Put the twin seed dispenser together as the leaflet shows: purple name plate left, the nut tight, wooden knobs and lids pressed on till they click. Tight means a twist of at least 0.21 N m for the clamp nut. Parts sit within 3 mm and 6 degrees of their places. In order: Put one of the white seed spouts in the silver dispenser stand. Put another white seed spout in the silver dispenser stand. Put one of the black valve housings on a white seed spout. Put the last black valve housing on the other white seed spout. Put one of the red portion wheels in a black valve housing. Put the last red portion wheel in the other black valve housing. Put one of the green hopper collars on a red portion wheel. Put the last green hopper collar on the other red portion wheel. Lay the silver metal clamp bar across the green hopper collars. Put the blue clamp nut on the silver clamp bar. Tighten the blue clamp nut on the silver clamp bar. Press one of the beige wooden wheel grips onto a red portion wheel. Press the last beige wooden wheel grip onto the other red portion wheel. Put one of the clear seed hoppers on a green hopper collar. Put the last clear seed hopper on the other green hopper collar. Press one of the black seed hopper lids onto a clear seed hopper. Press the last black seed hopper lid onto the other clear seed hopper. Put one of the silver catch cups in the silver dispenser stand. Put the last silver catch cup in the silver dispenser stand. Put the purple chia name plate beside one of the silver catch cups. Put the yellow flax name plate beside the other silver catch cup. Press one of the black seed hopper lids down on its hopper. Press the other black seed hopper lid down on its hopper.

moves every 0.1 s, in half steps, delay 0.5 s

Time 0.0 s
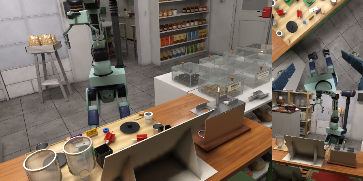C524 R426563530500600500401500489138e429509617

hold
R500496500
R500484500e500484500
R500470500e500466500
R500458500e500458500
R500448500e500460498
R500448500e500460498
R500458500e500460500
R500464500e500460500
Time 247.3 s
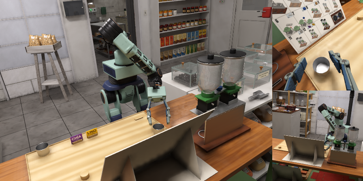C524 R518648474499557418400500502074e467541507

hold
R500498500
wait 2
R494518501
R492536501
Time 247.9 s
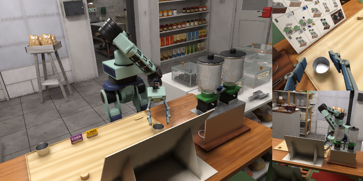C524 R518648473499557418400500502074e467541507

R494542501
R497536500
R500520500
hold
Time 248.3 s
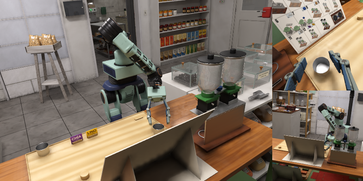C524 R518649473499557418400500502074e467541507

hold
R500500500500500500460
R500500500500500500460
R500500500500500500460
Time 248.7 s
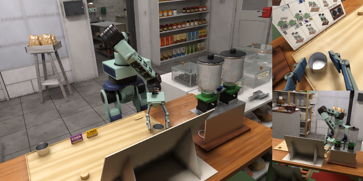C524 R517657474499557418400500502074e468548505

R500500500500500500460
R500500500500500500460e491504499
R500500500500500500490e491504499
R500500500500500500490
R500500500500500500490
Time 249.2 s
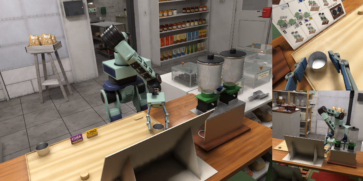C524 R517657474499557418400500502062e469549505

hold
hold
hold
hold
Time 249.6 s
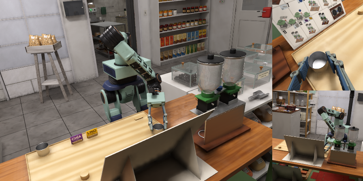C524 R517657474499557418400500502054e468549505

R502474501
R508452503500498500500
R527460507500494500500
R551480511497490500500e527494500
R581492518497486500500e548514495
R602498526497480500500e562518495
R616498530496476499500e573518498
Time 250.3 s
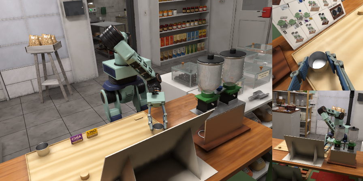C524 R517655474499557418400500502054e468547505

R623496531496476499500e573518500
R623496531497476498500e570516505
R622498532497474498500e567514508
R625496532497474498500e564514511
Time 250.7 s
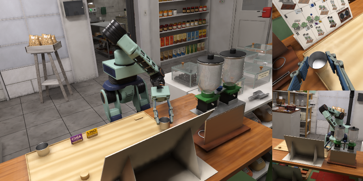C524 R530649477506556418400500493054e477545506

R621496529497476498500e560512513
R621500522497476498500e558516514
R616502506497478498500e551516514
R605510479498482499500e541520512
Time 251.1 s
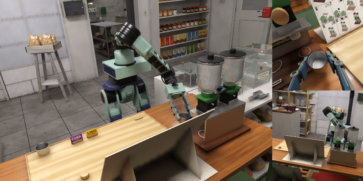C524 R554649483519554418403500477054e489548506

R584516454498486499500e525524506
R555514446e512522501
R532512454
R514506473
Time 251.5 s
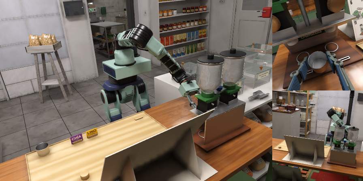C524 R580648489534551421408500460054e504551509

hold
hold
hold
hold
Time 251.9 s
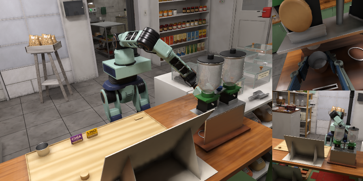C524 R601652481542550424412499452054e511557511

hold
R496496499502500501500
R494496498506500502500
R496504499
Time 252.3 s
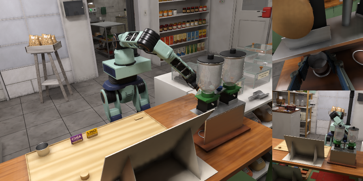C524 R602652479542550424413500451054e511557511

R497512500
R500512500
R500508500
R498504503
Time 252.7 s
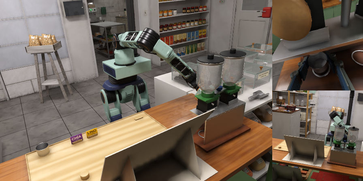C524 R601652479542551425413500451054e511556511

R498504506
R498502503503500502500
R500502500507500505500
R500502497509500504500
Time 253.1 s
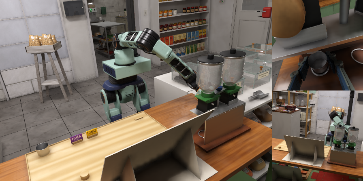C524 R601654478542552426413500451054e510557511

R502504497508500503500
R501502498503500502500
R500502500
hold
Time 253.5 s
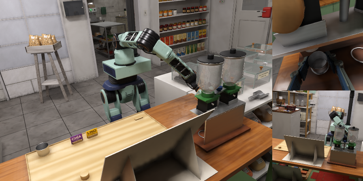C524 R600654479541554426413500451054e510557511

hold
R500502500502500501510
hold
hold
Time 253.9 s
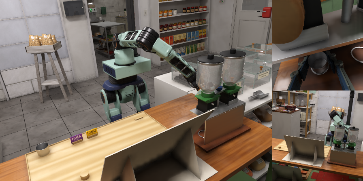C524 R601655478540558429413500451054e510555511

hold
hold
hold
R482490529e490494497
R460482557500502500510e481482496
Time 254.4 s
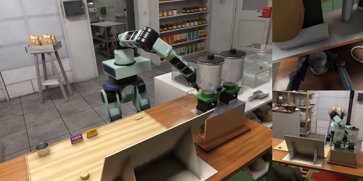C524 R601655479540558429413500451065e510555511

R436482553498504499500
R419484531498508499500
R400490500500512500500e448476487
R383494471502516501500e428478484
R374498457502518501500e420478485
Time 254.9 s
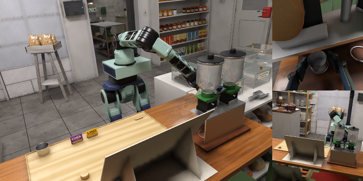C524 R599654481540558429413500451064e509554511

R375496456499518502500e424478490
R373496454499518502500e420478495
R375496456500518500500e421478501
R375496456500520500500e423478505
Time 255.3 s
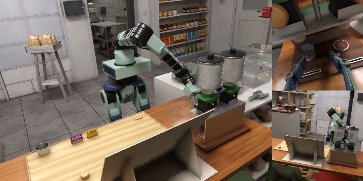C524 R582650488537558427410501456074e501549509

R373496454499520502500e421478508
R375496458499518502500e422478513
R372496459500518500500e423476519
R374496463500518500500e426476521
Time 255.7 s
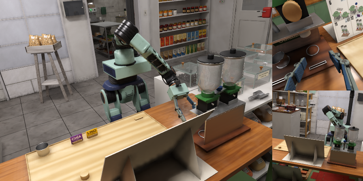C524 R555650479527558423405500468074e483544507

R375496466500518500500e428478525
R373496469499518502500e430480529
R373494472499518502500e435480533
R371494475500520500500e439478535
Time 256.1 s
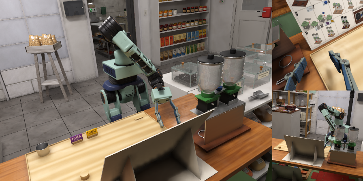C524 R527649469516558420402500481074e465539509

R368492475500520500500e441478539
R369494478500518500500e445482540
R371494482500518500500e448484539
R371494485499520502500e451484539
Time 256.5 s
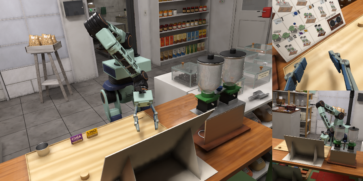C524 R499648461505558418400500494074e448533514

R372492488499520502500e458486539
R369492491500518500500e458488542
R368492493500518500500e462488539
R369492495500520500500e467492536
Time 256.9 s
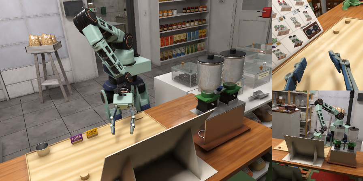C524 R470647455494558419400501508074e435529523

R369492495500520500500e469496534
R369492495500518500500e471498531
R367492497500518503500e473502528
R369492498500520503500e475504524
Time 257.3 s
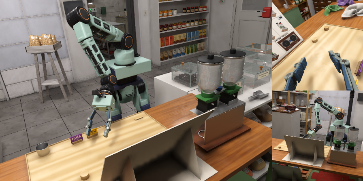C524 R442645452482557420403500522074e424526532

R379494498500518500500
R396498498500516500500
R421506498500512500500
R453524497500508500500
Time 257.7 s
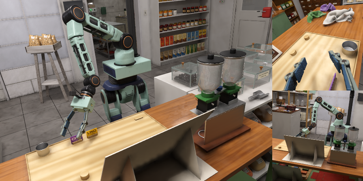C524 R412643450471558424407501536074e417524540

R480538501
R496528499
hold
hold
